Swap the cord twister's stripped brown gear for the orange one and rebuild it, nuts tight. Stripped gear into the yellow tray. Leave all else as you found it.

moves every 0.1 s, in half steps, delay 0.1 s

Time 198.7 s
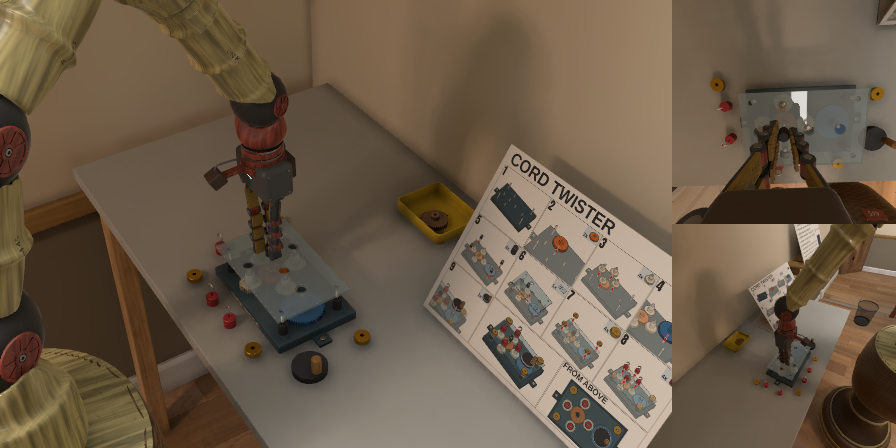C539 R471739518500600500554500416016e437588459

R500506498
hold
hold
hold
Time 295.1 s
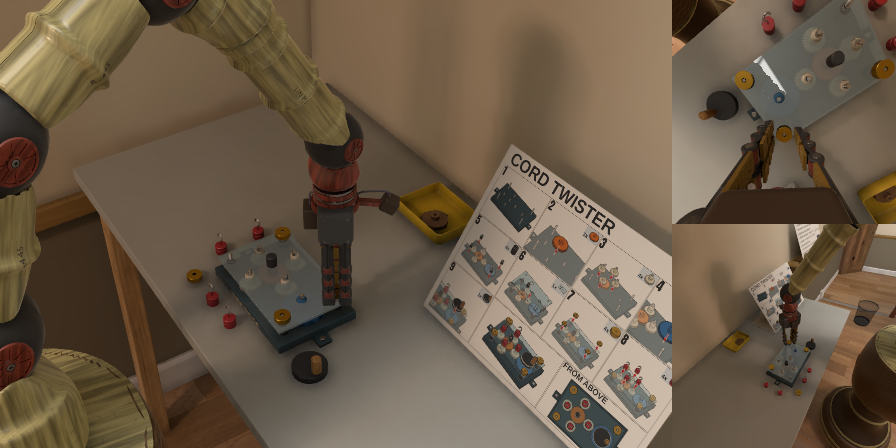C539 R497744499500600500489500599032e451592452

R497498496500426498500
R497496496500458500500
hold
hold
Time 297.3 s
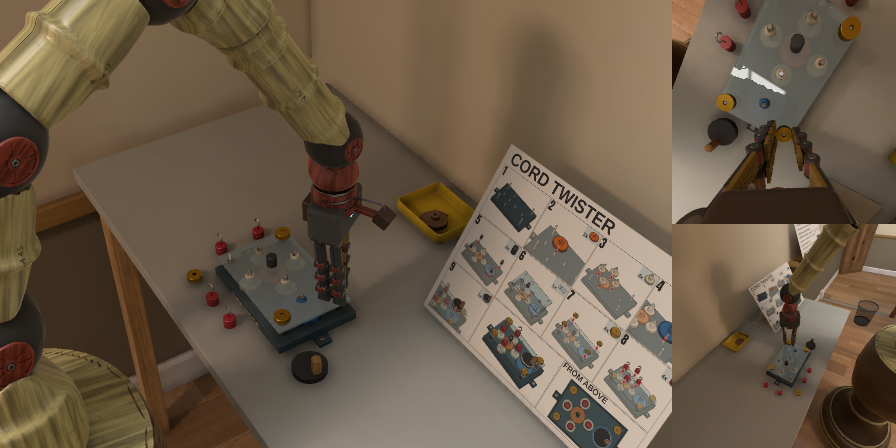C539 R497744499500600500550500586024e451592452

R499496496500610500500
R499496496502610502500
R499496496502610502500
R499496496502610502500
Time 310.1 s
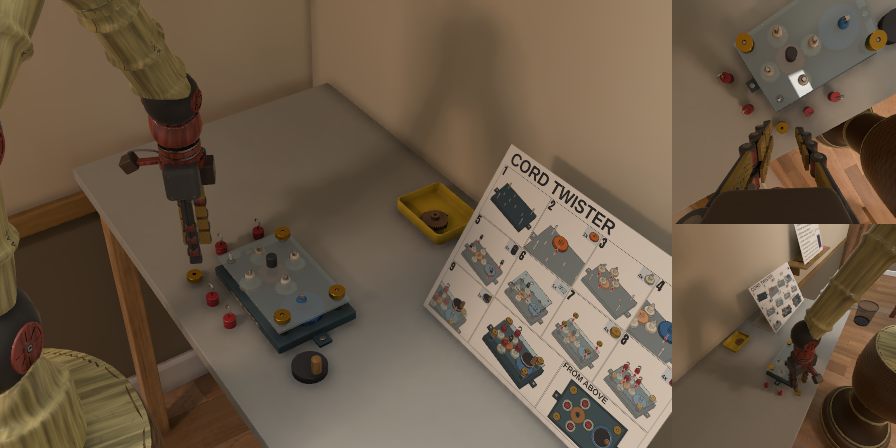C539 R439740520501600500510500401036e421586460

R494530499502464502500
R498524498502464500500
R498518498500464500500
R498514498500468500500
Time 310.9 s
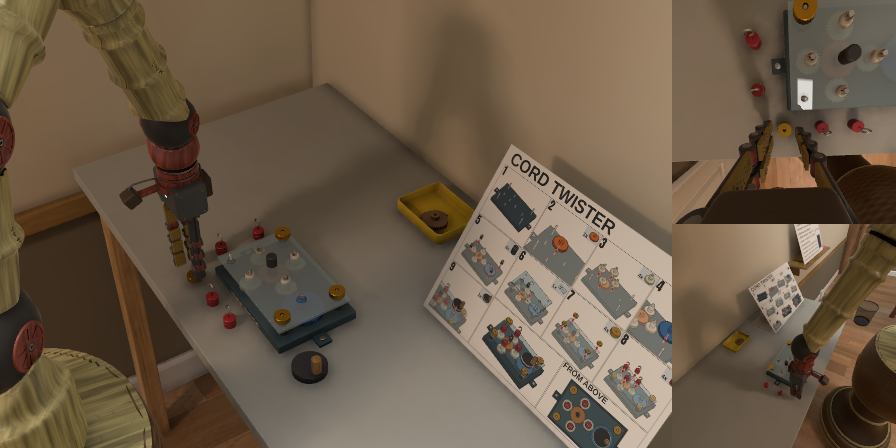C539 R437750521500600500554500416036e422591466

hold
hold
hold
R499506496
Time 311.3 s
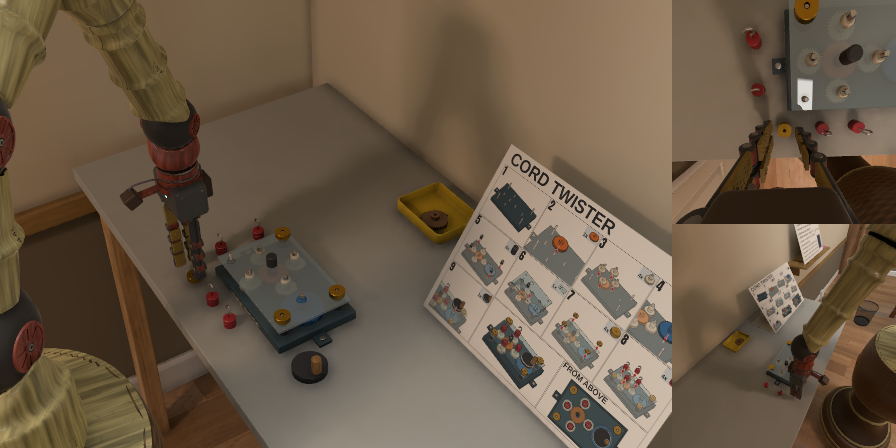C539 R438750521500600500554500416036e422592466

R499516496
R499520496
R500516498
R500508498
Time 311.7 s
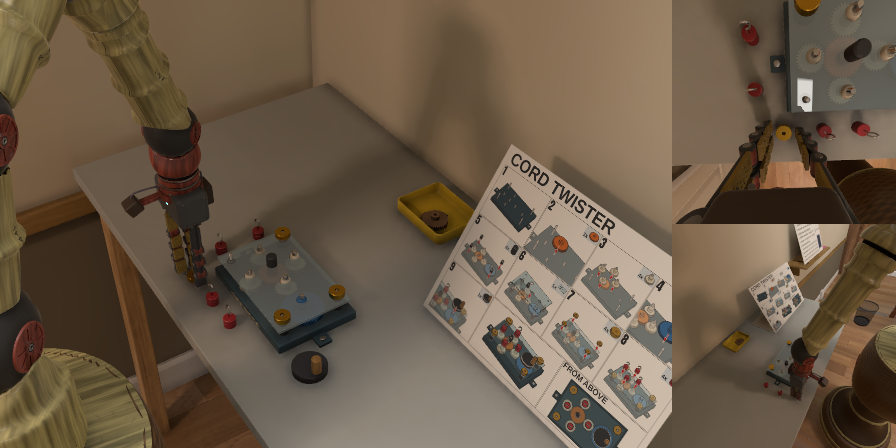C539 R438754521500600500554500416036e422594468

hold
hold
R498496498500500500464
hold
R500498498
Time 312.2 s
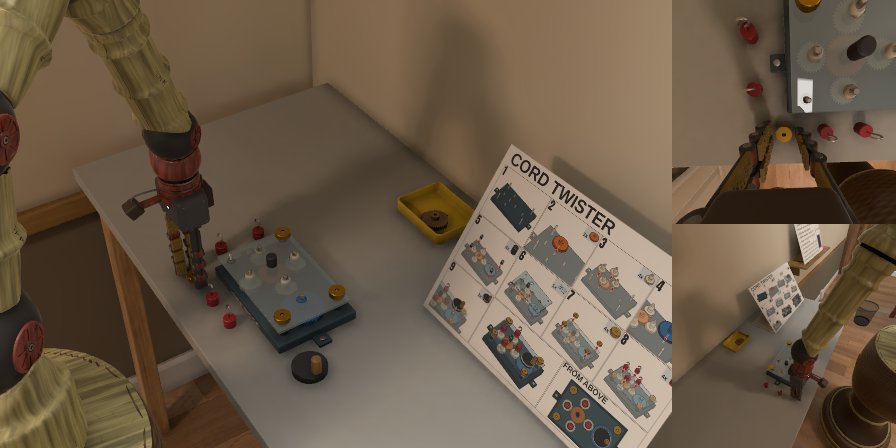C539 R437755521500600500554500416036e423595469

hold
hold
hold
hold
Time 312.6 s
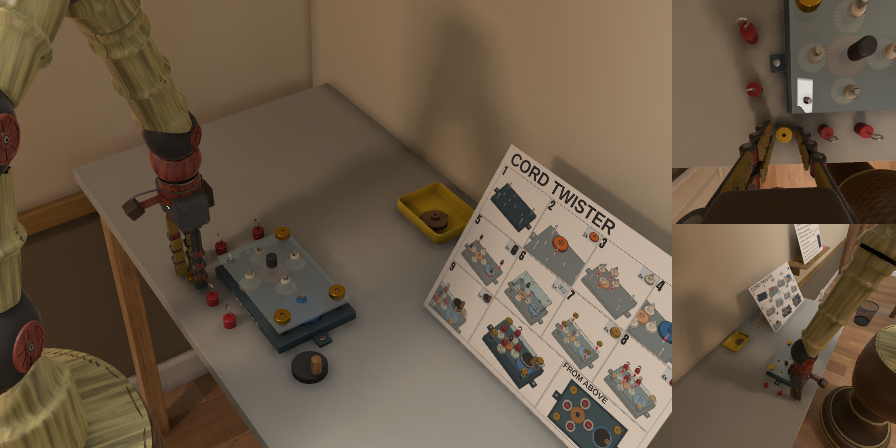C539 R438755521500600500554500416033e423595469

hold
hold
hold
hold
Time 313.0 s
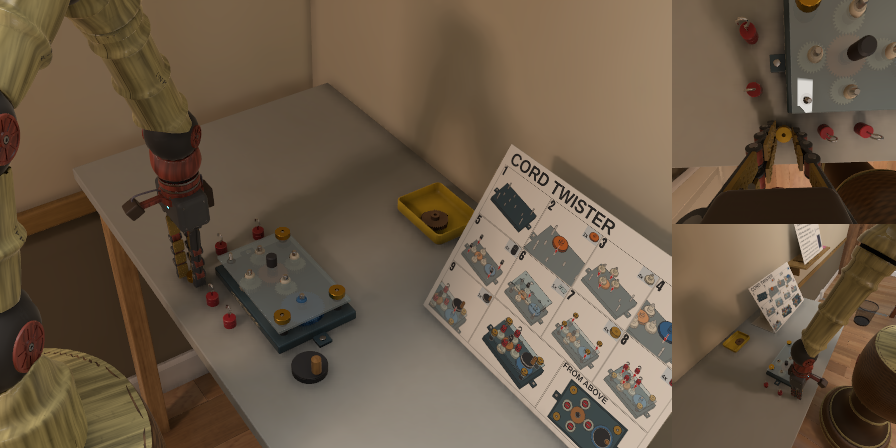C539 R438755521500600500554500416024e423595469

hold
R500492498500490500500
R500486498500478500500
R500484498500470500500
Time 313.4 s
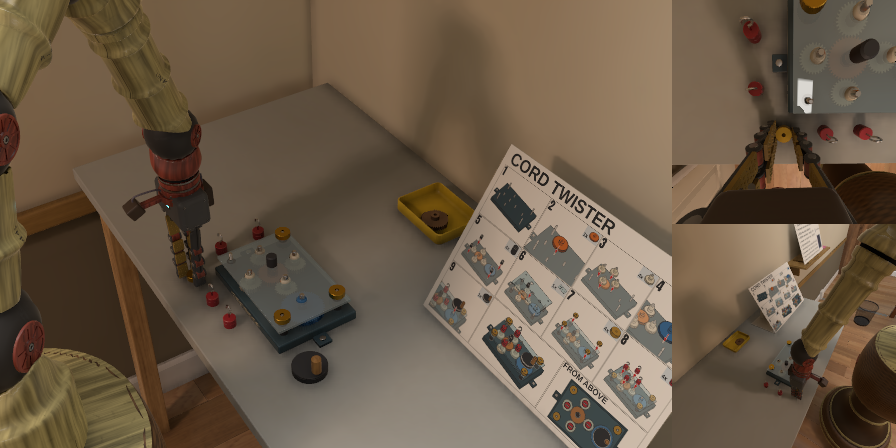C539 R438754521500600500558500419024e423595469

R500484498500466500500
R500478498500464500500
R500470498500462500500
R497466496500462500500
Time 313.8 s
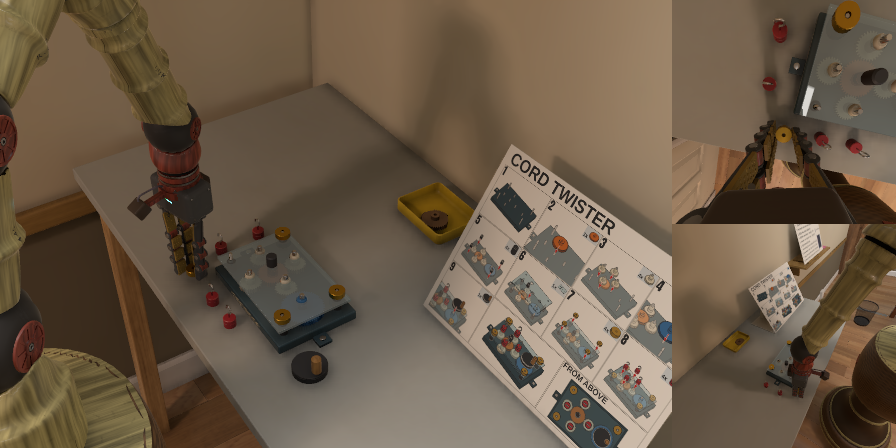C539 R438751521500600500577500436024e422593467

R499468496500464498500
R504472497500464498500
R506474499500464500500
R508476499500464500500
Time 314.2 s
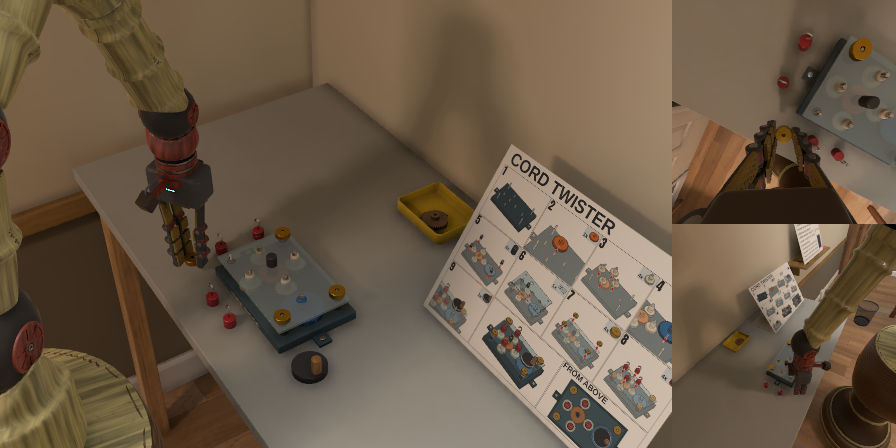C539 R438745521500600500592500460024e421589463

R510474499500462500500
R520474497500462500500
R528474500500464500500
R532476499500464498500
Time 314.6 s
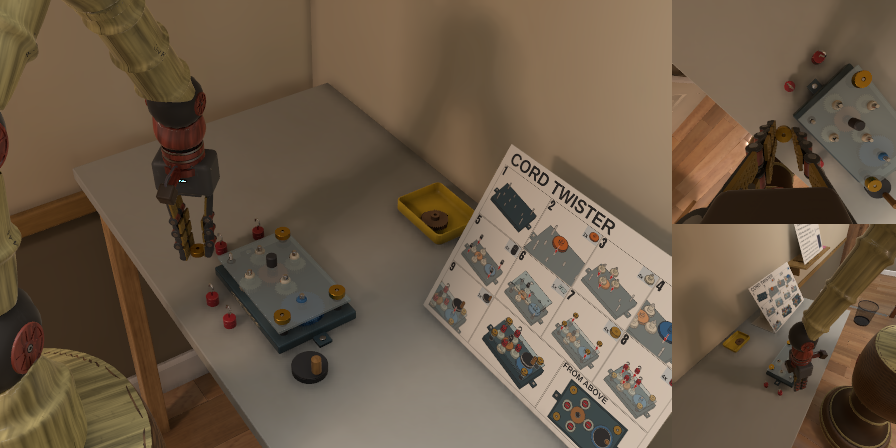C539 R441740521500600500599500487024e422587461

R534476499500464498500
R530478500500464498500
R524480501500464500500
R522484499500464500500
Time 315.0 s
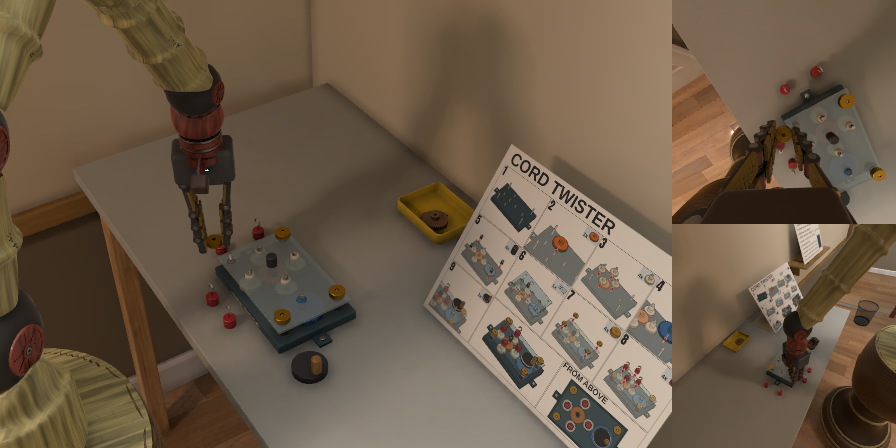C539 R448736522500600500599500514024e424585459

R522484499500462498500
R516490498500462498500
R510496499500464498500
R506500499500464500500
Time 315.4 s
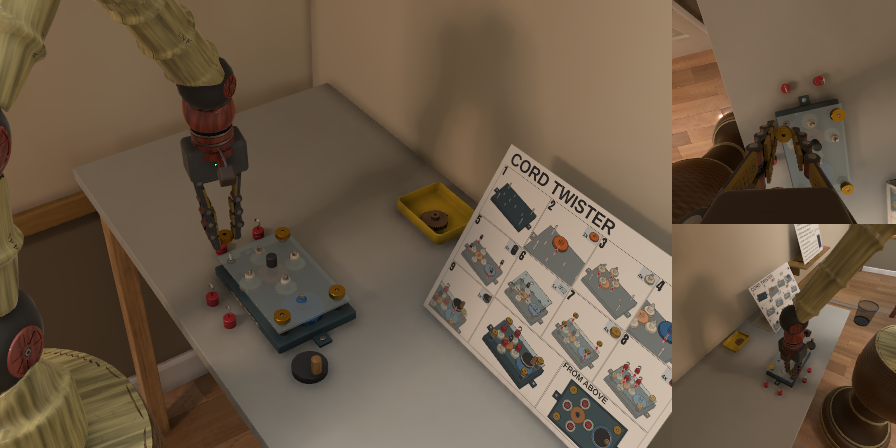C539 R452734522500600500591500541024e426585458

R504500499500464500500
R504502497500464500500
R501506496502464498500
R499506496502462500500
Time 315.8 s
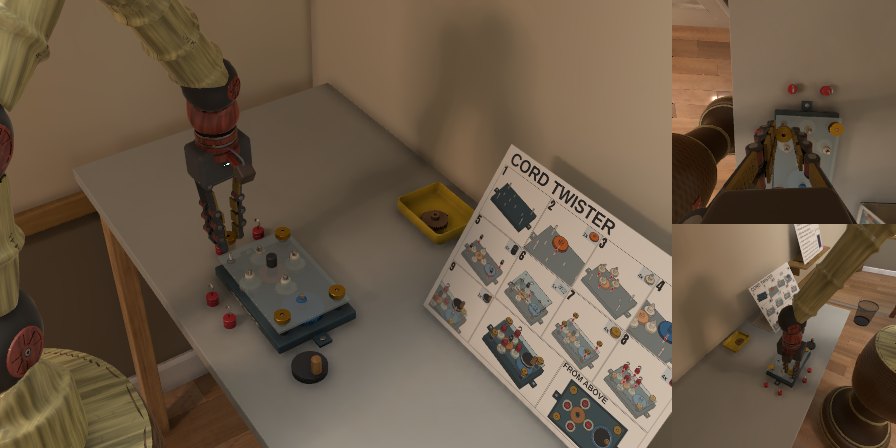C539 R454735522500600500577500564024e427585459

R497506496500462500500
R498504498500464500500
R498504498500464500500
R500504498500468500500
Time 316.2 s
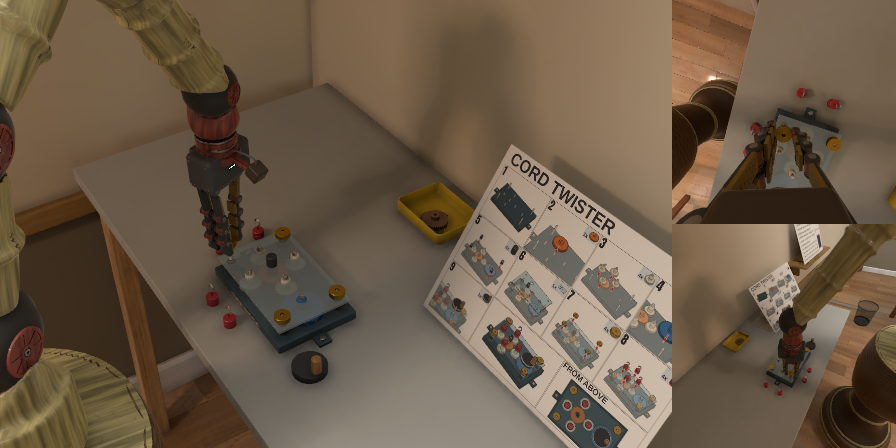C539 R453737522500600500556500583024e427586460

R499504496500474500500
R499502496500486500500
R500500498
R500500498
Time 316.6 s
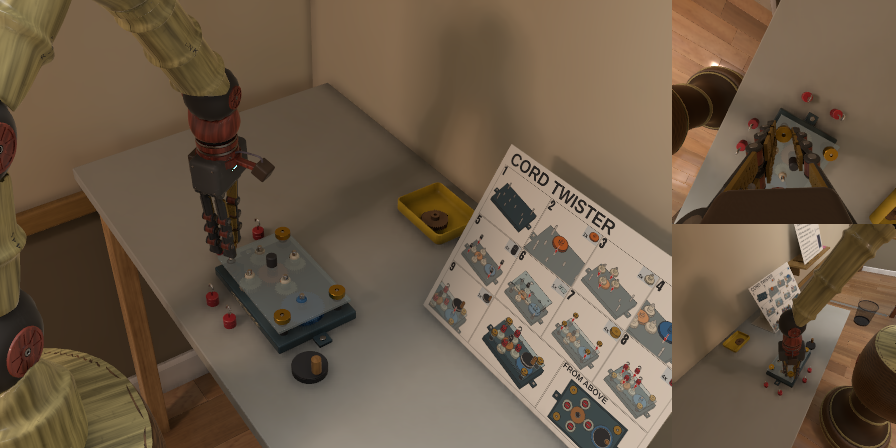C539 R453739522500600500542500591024e428587460

hold
hold
hold
R500500498
R500502498502498500500
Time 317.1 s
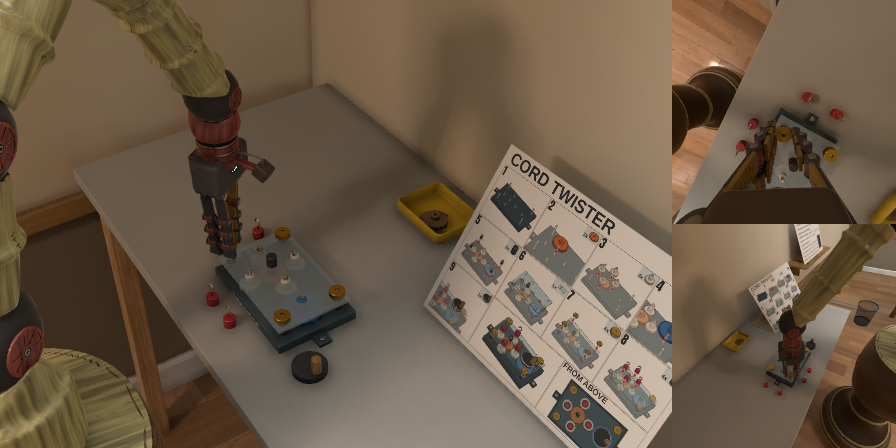C539 R453739522500600500543500591024e428587461

R500504498
R499504496
R499506496
R500506498
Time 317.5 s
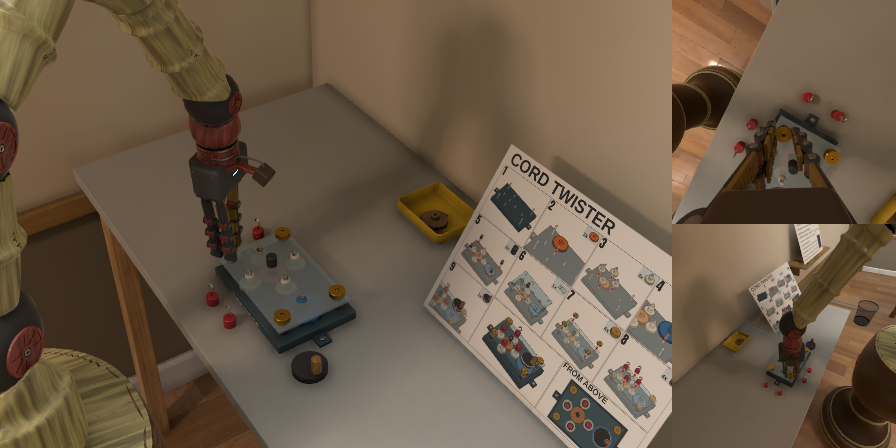C539 R453741522500600500542500591024e428588461

hold
Re505500520
hold
R497498496
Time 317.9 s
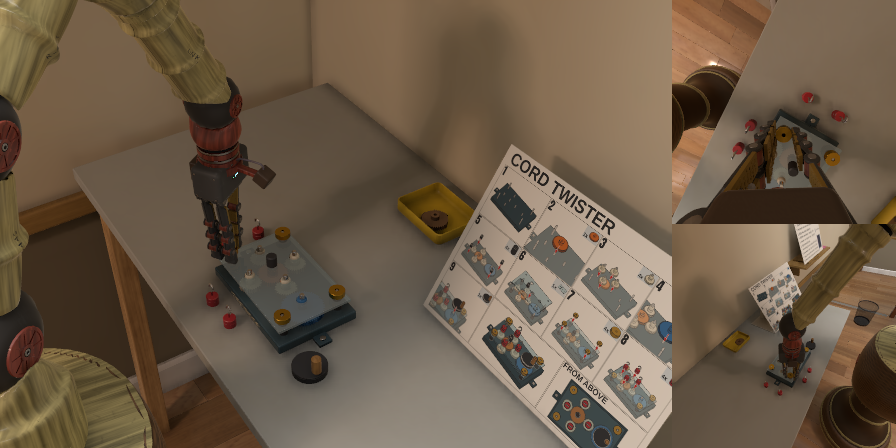C539 R454742522500600501542500591024e429589462

hold
R500500498
R500504498
R500506498
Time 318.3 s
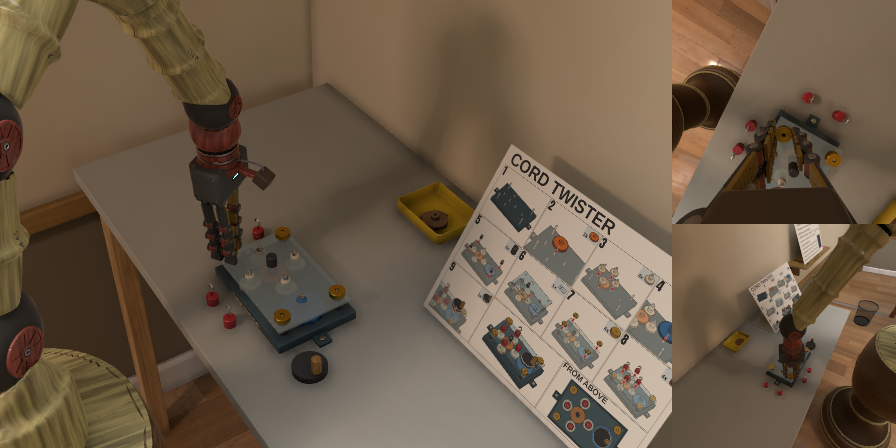C539 R453743522500600500542500591024e429589463

R500504498
R497500496500500500500
hold
hold
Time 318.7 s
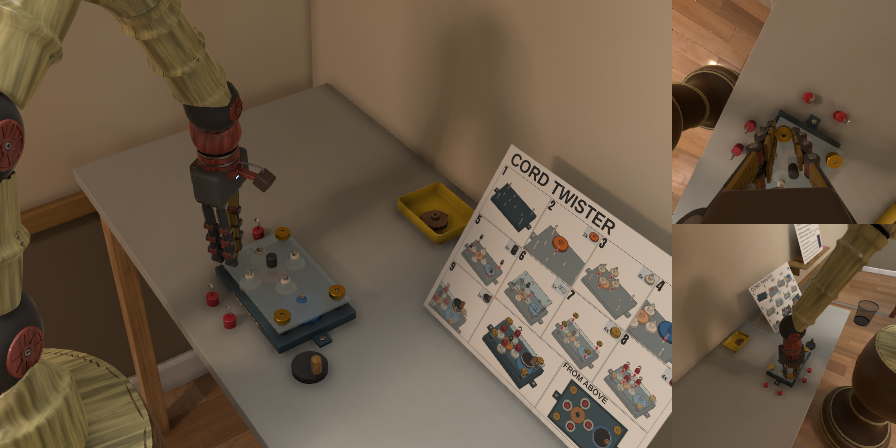C539 R454744522500600500542500591024e429589464

R497500496500528500500
R499500496500560500500
R499500496500584502500
R497500496500598502500
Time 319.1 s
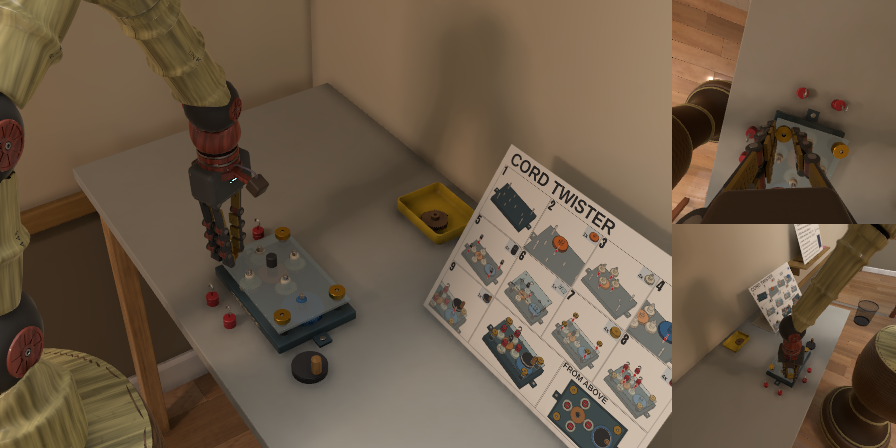C539 R454744522500600500566500576024e429589464

R497500496500606502500
R497500496500606502500
R498500498502606502500
R498500498502606502500
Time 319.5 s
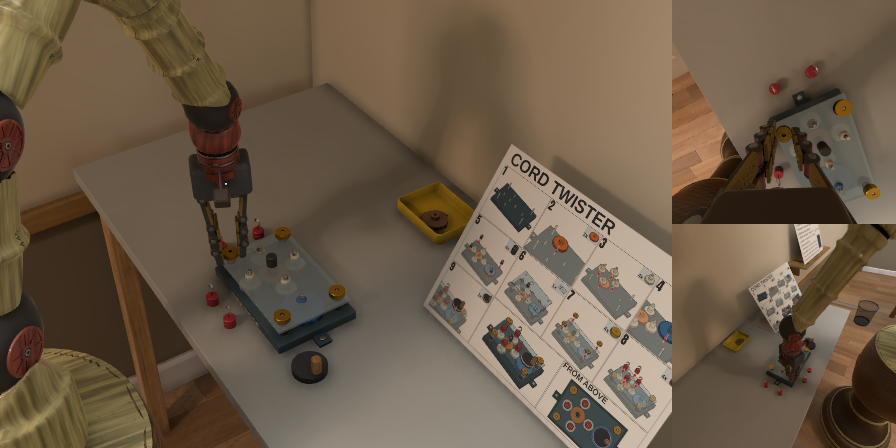C539 R454744522501600500600499509024e429589464

R498500498502606502500
R498500498500608502500
R498500498502608502500
R500500498502606502500
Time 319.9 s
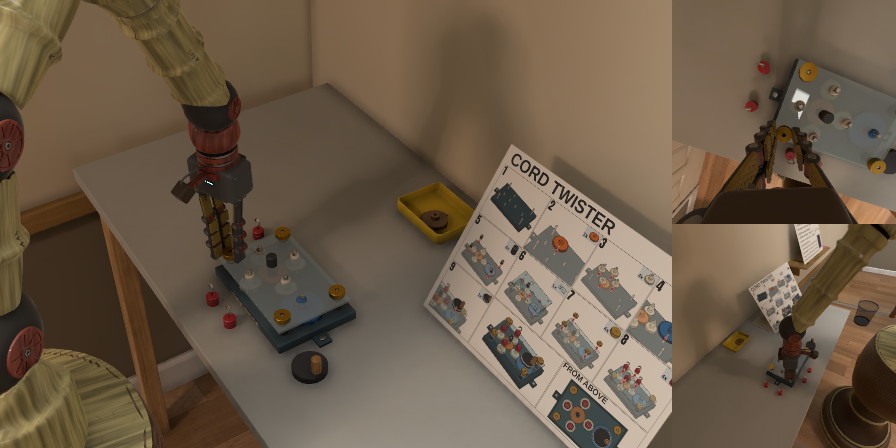C539 R454744522501600499577499436024e429590464

R500500498502606502500
R500500498502606502500
R500500498502606502500
R500500498504608501500
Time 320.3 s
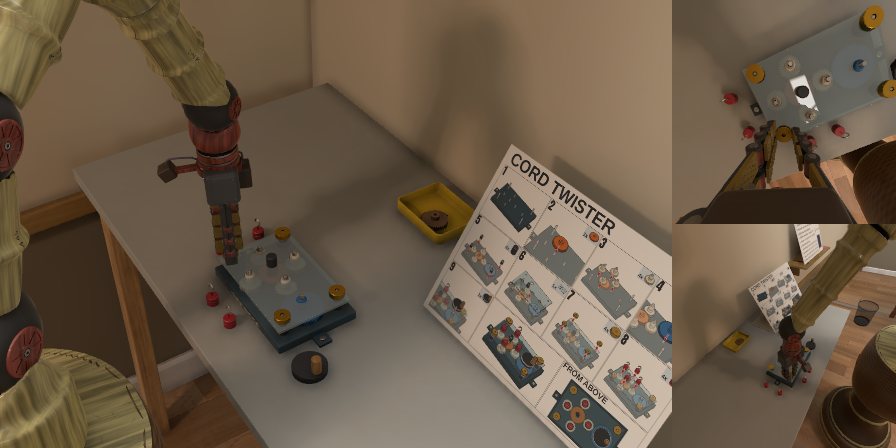C539 R453744522501600499510499400024e429590464

R500500498504608501500
R500500498502606502500
R500498498502606500500
R500498498502606500500
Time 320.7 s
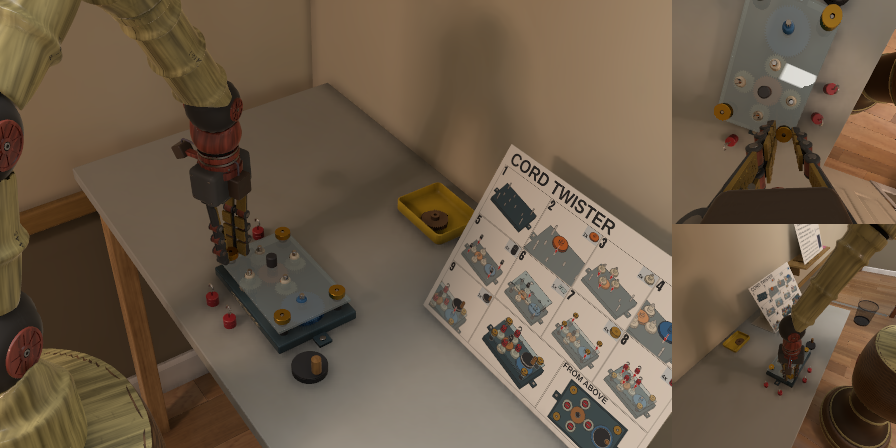C539 R453744522500600500436500423024e429590464

R500498498502606500500
R500498498502604500500
R499498496502592502500
R499498496502572502510
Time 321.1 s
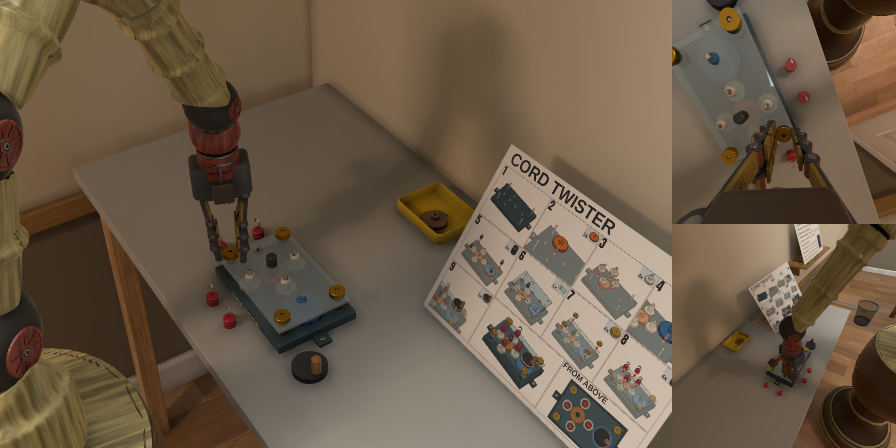C539 R453744522500600500401500489024e429590464

R499498496500538500508
R499498496500504500500
R499498496500468500500
R500498498500440500500
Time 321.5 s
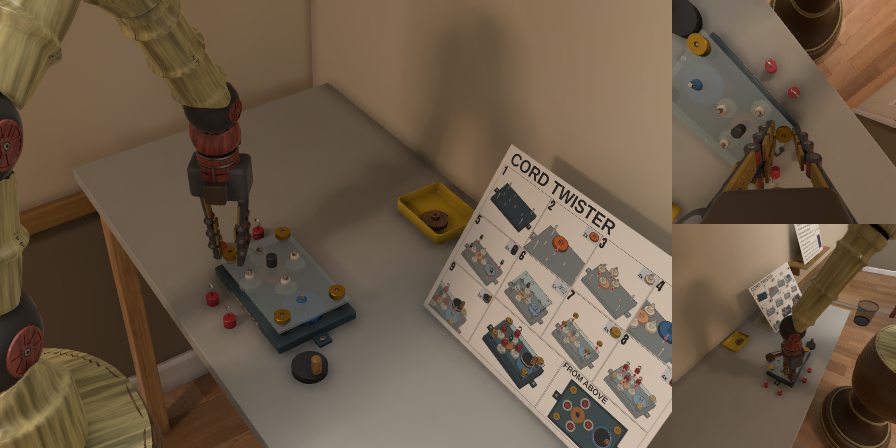C539 R453744522500600500400500509031e429590464

R498496498500416498500
R498496498500400498500
R500496498500392498500
R500496498500392500500
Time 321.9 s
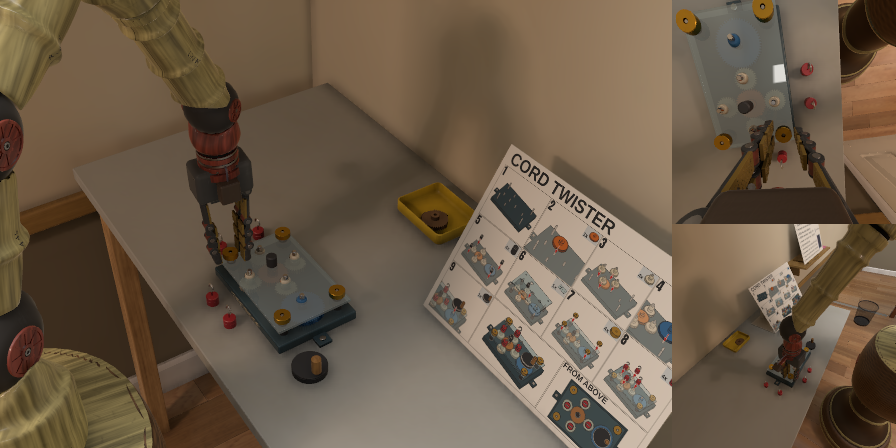C539 R453744522500600500415500447032e429590464

R499496496500392500500
R499496496500392498500
R499496496500392498500
R500496498500392498500
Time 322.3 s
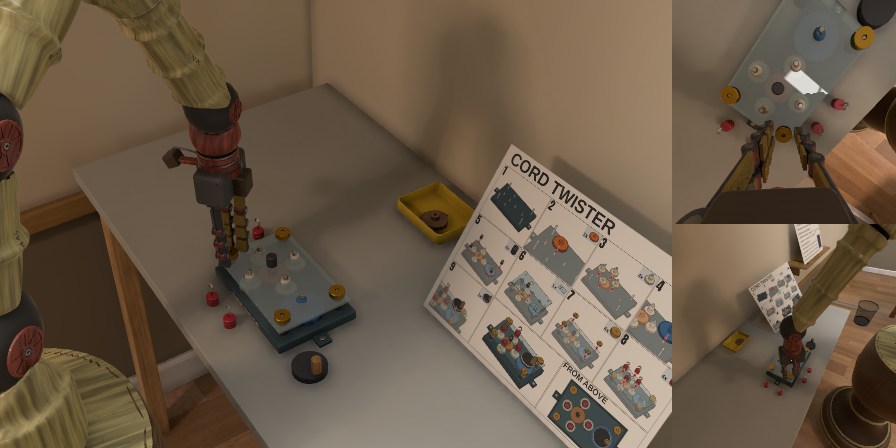C539 R453744522500600500480500402032e429590463

R500496498500392498500
R500496498498390498500
R500496498498390498500
R500496498500392500500
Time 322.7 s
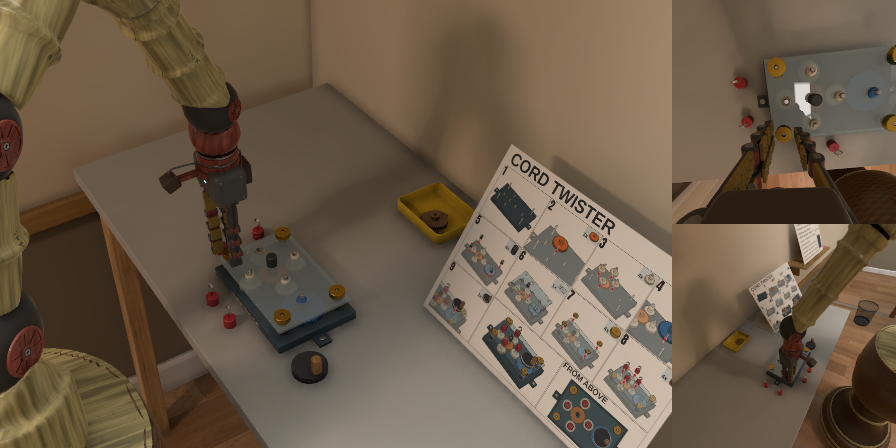C539 R453744522501600500558500418032e429590464

R499498496500392500500
R499496496500392498500
R500496498500392498500
R498496498500392498500
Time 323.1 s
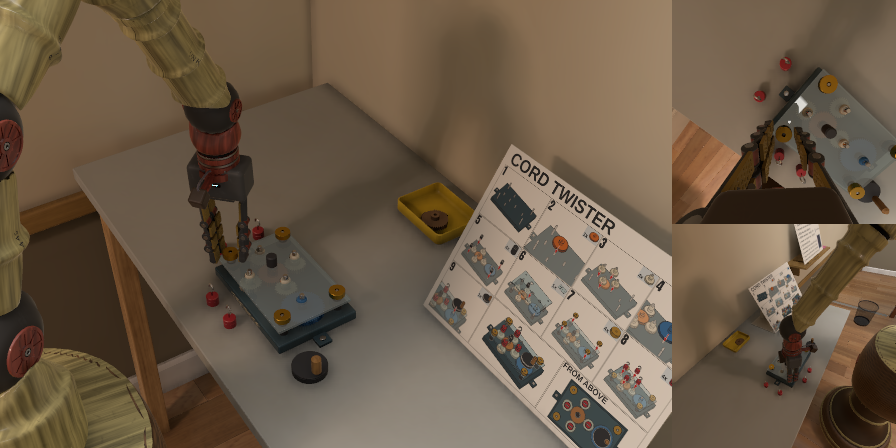C539 R453744522500600500599500485032e429590463

R500498498500392498500
R500496498500392500500
R500496498500392500500
R499496496500392498500
